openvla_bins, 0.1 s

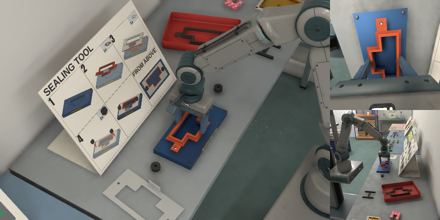R 74 39 1471, 3 65 76, -86 -37 35, 71. Base. Camera 1194, -3 -65 -76

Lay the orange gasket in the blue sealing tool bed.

128 129 129 128 128 128 138 128 128 128
